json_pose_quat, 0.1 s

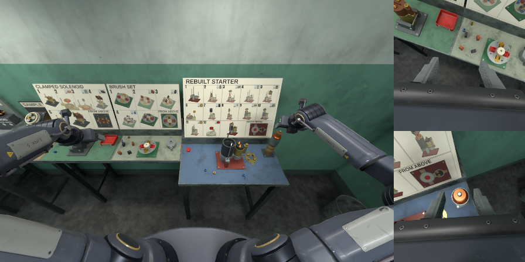R 591 -447 237, 55 -16 -82, -26 -97 1, 52. L 482 472 260, 56 15 -82, 26 -97 0, 76. Base. Head 0 45. Camera 54 0 750, 71 0 -71, 0 -100 0
{"right": {"position": [0.591, -0.447, 0.237], "rotation": [0.043, 0.945, -0.125, 0.299], "gripper": 0.052}, "left": {"position": [0.482, 0.472, 0.260], "rotation": [0.038, -0.945, -0.123, -0.299], "gripper": 0.076}, "base": [0.000, 0.000, 0.000], "head": [0.002, 0.786]}

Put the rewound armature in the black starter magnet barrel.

{"right": {"position": [0.595, -0.448, 0.232], "rotation": [0.042, 0.945, -0.125, 0.298]}, "left": {"position": [0.482, 0.471, 0.260]}}
